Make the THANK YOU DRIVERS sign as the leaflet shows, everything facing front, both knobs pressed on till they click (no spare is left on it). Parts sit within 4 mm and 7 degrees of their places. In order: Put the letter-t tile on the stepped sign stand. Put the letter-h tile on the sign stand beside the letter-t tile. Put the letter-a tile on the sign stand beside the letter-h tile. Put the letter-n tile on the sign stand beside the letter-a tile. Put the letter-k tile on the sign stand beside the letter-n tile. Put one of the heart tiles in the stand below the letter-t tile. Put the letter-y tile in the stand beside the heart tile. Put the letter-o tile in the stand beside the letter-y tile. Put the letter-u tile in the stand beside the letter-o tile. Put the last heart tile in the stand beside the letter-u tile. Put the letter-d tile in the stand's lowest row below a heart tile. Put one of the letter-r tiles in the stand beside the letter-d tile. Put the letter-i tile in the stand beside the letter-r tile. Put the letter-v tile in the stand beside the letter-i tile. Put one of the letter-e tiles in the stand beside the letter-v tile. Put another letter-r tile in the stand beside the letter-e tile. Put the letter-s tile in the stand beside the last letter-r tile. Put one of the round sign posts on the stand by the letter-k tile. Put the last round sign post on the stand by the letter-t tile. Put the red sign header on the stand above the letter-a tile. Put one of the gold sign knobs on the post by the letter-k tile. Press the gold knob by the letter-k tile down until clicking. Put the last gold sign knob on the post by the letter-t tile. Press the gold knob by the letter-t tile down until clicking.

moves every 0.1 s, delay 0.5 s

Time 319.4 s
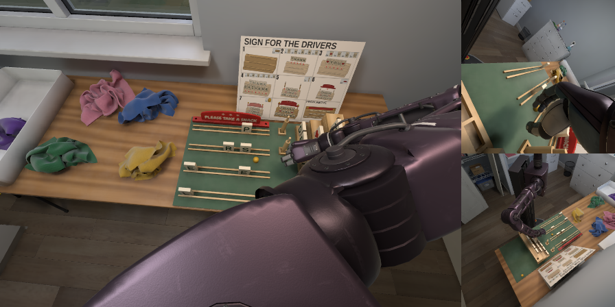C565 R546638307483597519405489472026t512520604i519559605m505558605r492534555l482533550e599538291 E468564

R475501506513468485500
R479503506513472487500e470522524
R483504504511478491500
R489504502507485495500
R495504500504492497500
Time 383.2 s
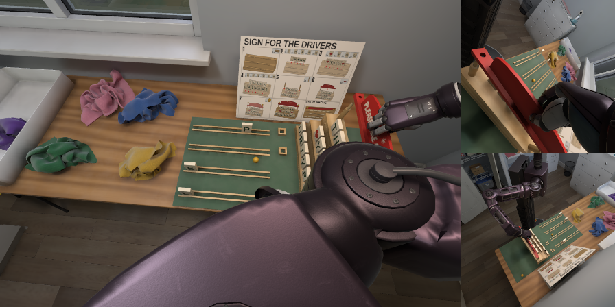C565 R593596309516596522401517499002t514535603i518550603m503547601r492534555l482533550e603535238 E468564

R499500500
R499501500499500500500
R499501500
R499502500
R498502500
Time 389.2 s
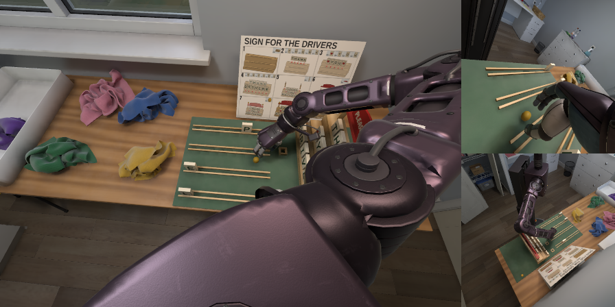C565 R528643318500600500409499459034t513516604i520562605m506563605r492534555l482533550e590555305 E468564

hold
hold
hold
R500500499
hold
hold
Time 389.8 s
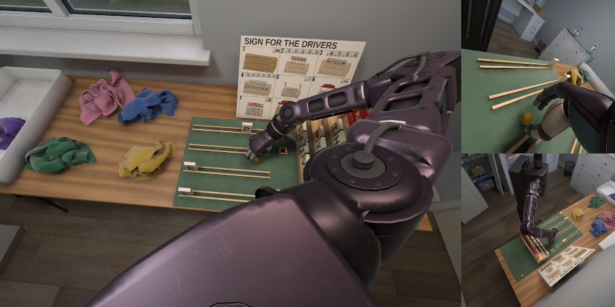C565 R524650318500600500409500459034t513516604i520562605m506563605r492534555l482533550e585559310 E468564

hold
R499503499500499499500
R499507499
R499511499
R499512500
R500511500
R500508500
R499505499
hold
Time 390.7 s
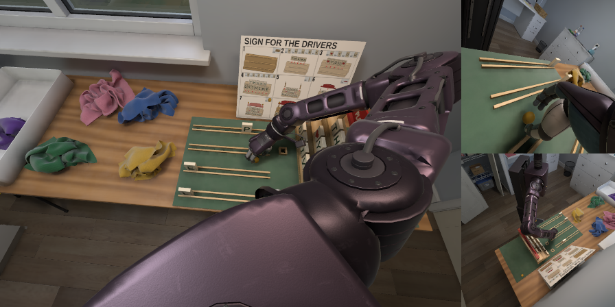C565 R524651318501600500409501458034t513516604i520562605m506563605r492534555l482533550e584560310 E468564

hold
hold
Rt500503500i499498500m499498500
Rt500506500i499496499m499496499
hold
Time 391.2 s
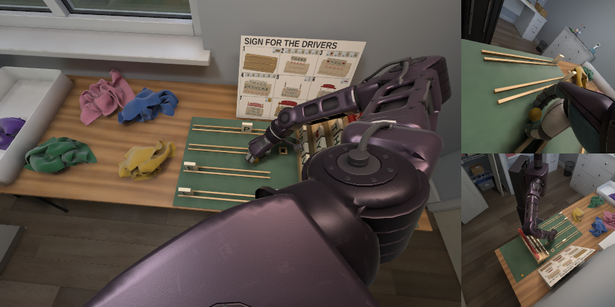C565 R524657318500600500409500458034t513516604i520562605m506563605r492534555l482533550e582563311 E468564

Rt500506500i500496499m499496499
Rt500506499i500496499m499496499
Rt501506499
Rt501506499i500496499m499496499
Ri500496499m500496499
Rt500505499
Rt499506499m500496499
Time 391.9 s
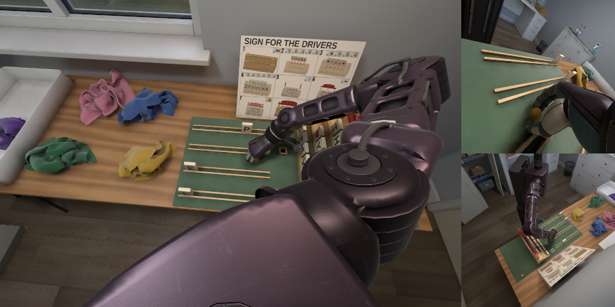C565 R524657318500600500409500458023t513523604i519558604m504558604r492534555l482533550e582563312 E468564

hold
hold
R499496499
R500491499
R503483495500501501500
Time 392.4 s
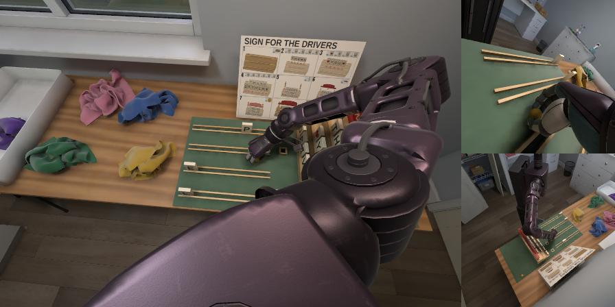C565 R524657318500600500409501458016t513526604i519554603m503554604r492534555l482533550e582563312 E468564

R507476490500501502500
R515469481501502505500
R522464473502504507500
R530462464502505509500
R535461458503506510500e535464435
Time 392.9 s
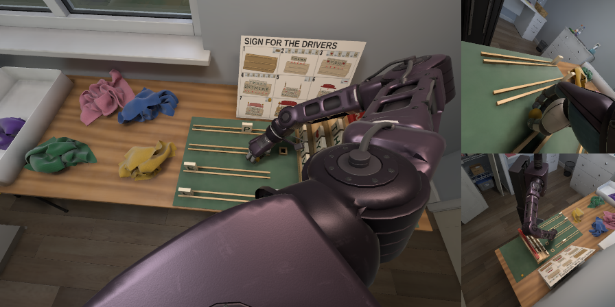C565 R524654318500600500409500458016t512526604i519554603m503554604r492534555l482533550e583562311 E468564

R537461455503506511500e532466419
R536462454503506511500e522472410
R538463457503503509500e509473413
R539464462502499506500e498473424
R544464469499493501500e491469445
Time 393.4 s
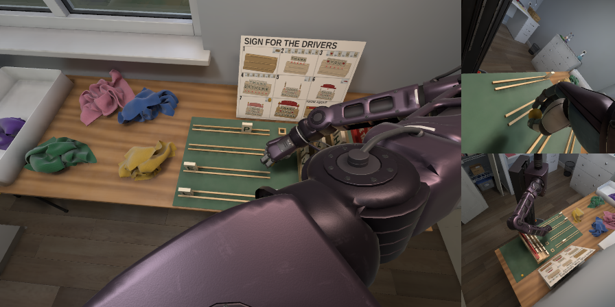C565 R535637305489599504407491464016t512526604i519554603m503554604r492534555l482533550e597548295 E468564

R548466476498488495500e487467470
R552467482497481489500
R553469486496477486500e486462504
R549477489497478485500e487465514
R540488491498481487500e489472518
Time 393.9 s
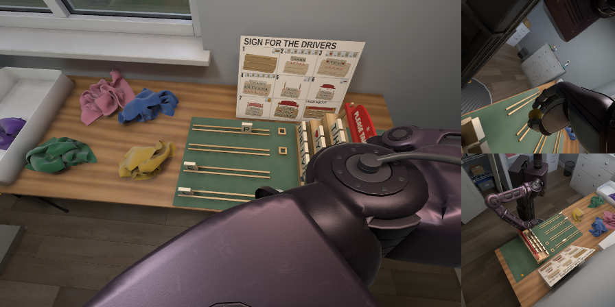C564 R555617283475596511408480467016t512526604i519554603m503554604r492534555l482533550e605532252 E468564

R529500494499485490500e493482520
R518509496500490494500e499495517
R508512498e503502511
R502510499e504505507
R499505500500500499500e502504504
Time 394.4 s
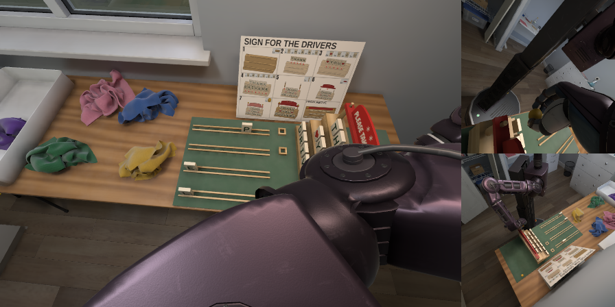C565 R582602274493600501421495438016t512526604i519554603m503554604r492534555l482533550e598513245 E468564

hold
hold
hold
R499500501
hold
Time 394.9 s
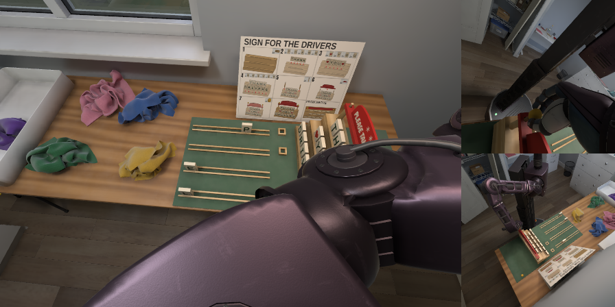C565 R590607272500600500429500430016t512526604i519554603m503554604r492534555l482533550e597510252 E468564

R498502501
R498506501
R498508501
R499506501
R499505500
R498505500
R498504500
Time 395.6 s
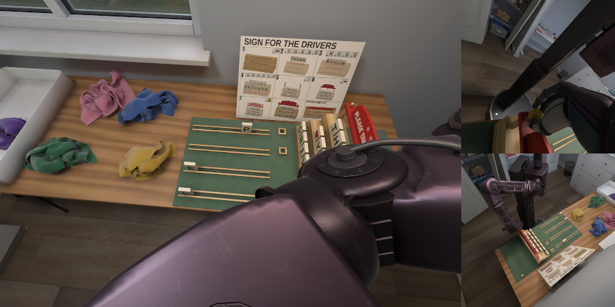C565 R590607272501600500429501430016t512526604i519554603m503554604r492534555l482533550e597510252 E468564

hold
hold
hold
hold
hold
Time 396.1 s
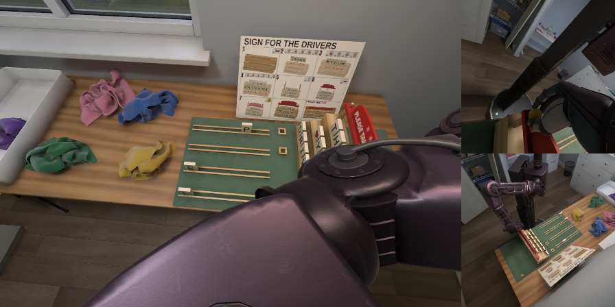C565 R589610272501600500429501430016t512526604i519554603m503554604r492534555l482533550e599513254 E468564

R498500501
hold
hold
hold
R498502500
R498505500
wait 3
Rt500504499m500497499
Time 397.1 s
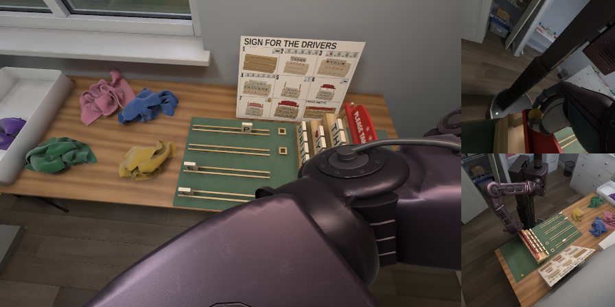C565 R589611273501600500429501430016t512526604i519554603m503554604r492534555l482533550e599513254 E468564

Rt500501500i500499500m500499500
Rt500499500i500501500m500501500
Rt500497500i500503500m500504500
Rt500497500i500504500
Ri500502500
Rt500495500i500500501m501500501
Ri500501502m502501501
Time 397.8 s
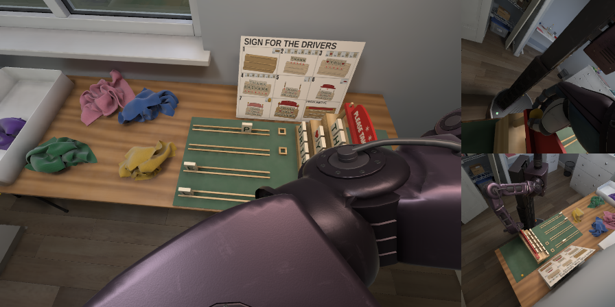C565 R589612273501600500429501430015t513526604i519554603m503554604r492534555l482533550e599514255 E468564

R499499500
R499495501i501502501
R498490501
R497487500m501501500
R496487499i500501500
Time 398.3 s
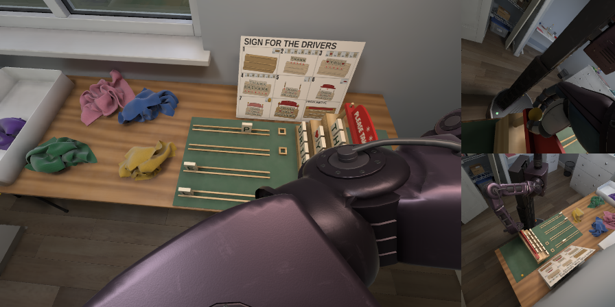C565 R589612273501600500429501430023t512522605i519557604m503558604r492534555l482533550e599514255 E468564

R496490499
R498495501
R499498501
hold
hold
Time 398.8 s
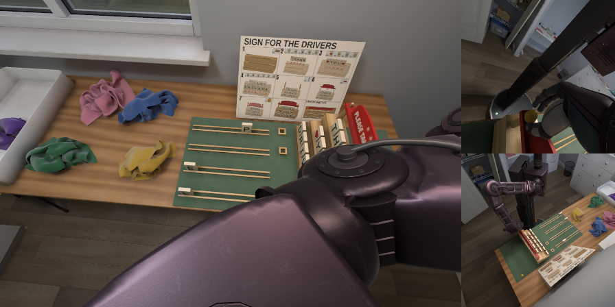C565 R589608272501600500429501430027t512519604i520559605m505559605r492534555l482533550e598512253 E468564

Rt500505500i500495500m500496500
hold
Rt500505500m500496500
Rt500504500i500495500m500496500
Rt500504500i500495500m500496500
Rt500504500i500495500m500496500
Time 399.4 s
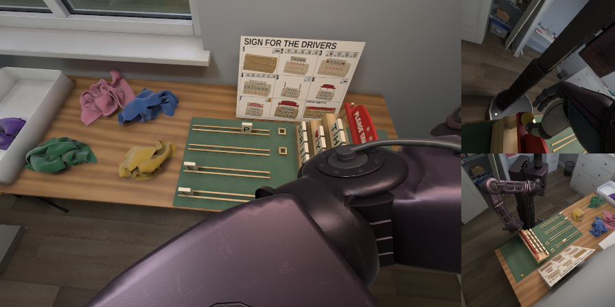C565 R589606272501600500429501430028t512519604i520559605m506560605r492534555l482533550e597510252 E468564

Rt500504500i500495500m500496500
Rt500504500i500495500m500496500
Rt500504500i500495500m500496500
Rt500505500i500495500m500496500
Rt500505500i500495500m500496500
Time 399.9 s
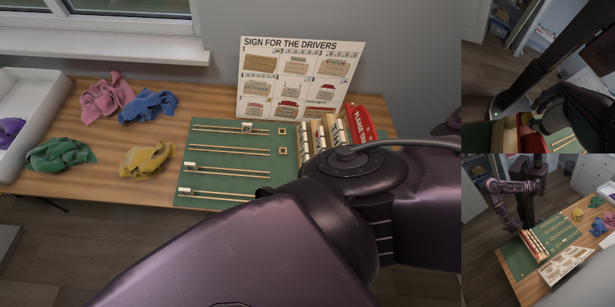C565 R589606272501600500429501430013t513527604i520551605m506553605r492534555l482533550e597510252 E468564

Rt500505500m500495500
R498501500m500495500
R498502500t500505498i499497498m499498499
R499504500t501509497i498496498m499497498r500500498l500500499
R499505500t500505498i499498499m500499499l500500498
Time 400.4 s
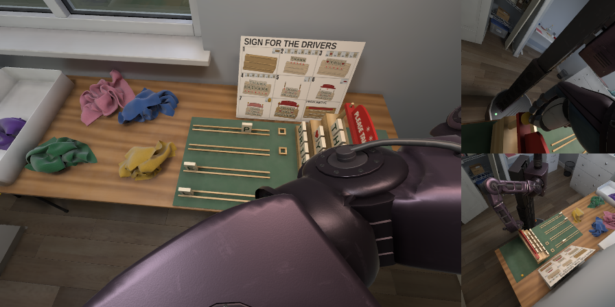C565 R589606272501600500429501430002t513532605i520545606m506548605r492534555l482533550e597510252 E468564

R499505500t501505499i499496499m500498500r500500497
R499507501t501508498i499494498m500496499l500500498
R499508501
R499509501m500497499r500501499l500501499
Rt501508497
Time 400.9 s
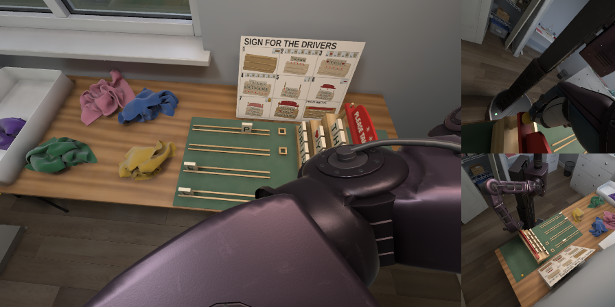C565 R589607272501600500429501430000t512536604i520542605m505543605r492534554l482533549e598511252 E468564

hold
R500508501
R500505501
R499501501
R499497501
R498496500
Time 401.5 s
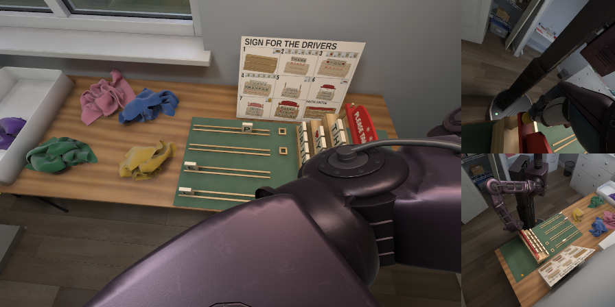C564 R589608272501600500429501430000t513536605i521541605m505543605r492535552l482534547e599511253 E468564

R498496500i498498499
R498498500t501508497i498497499r500500499l500500499
Rt501510497m499496498
Rt501511496i498495498r499500498
Rt501510496l500500499
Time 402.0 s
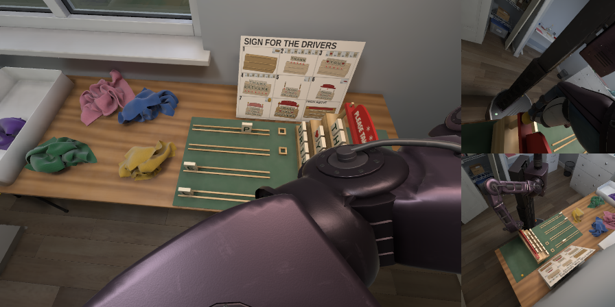C565 R589607272501600500429501430000t512536604i521540605m506543605r492535552l482534547e597511252 E468564

Rt501504498i500500499m500501499r499500500l501500500
Rt501490500i501511501m501511500r500500502l500500501
Rt501481500i502517500m501518500r501498503
Rt500480501i500517500m500516501r501498503l501498503
Ri499512499m500510500r500499503
Ri499506500l500500501
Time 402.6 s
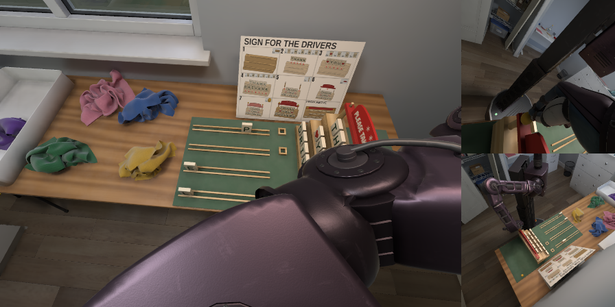C565 R589606272501600500429501430000t512538604i520542605m505543605r491535550l482534546e597510251 E468564

Rl500500501
Rr500501501l500500501
hold
Rl500500501
R500503501
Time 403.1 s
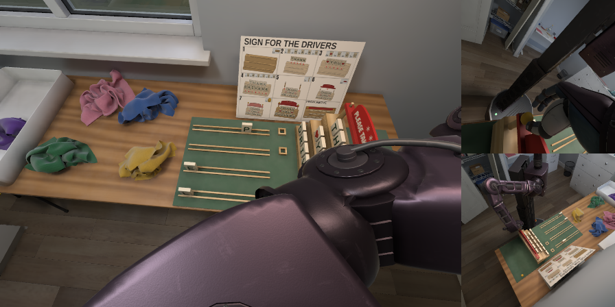C565 R589606272501600500429501430029t512519605i520560605m505561605r492533553l482532548e597510251 E468564

R502507502
R502510502
R500511501
R498510500
R498507500
hold
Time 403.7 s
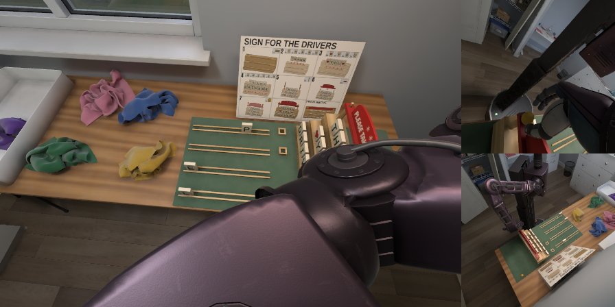C565 R589607272501600500429501430033t512517605i520562606m505562605r492534555l482532550e598511252 E468564

hold
hold
Rt501506500i498498500m499498500
Rt500507500i499496500m499496499
Rt500507499i500496499
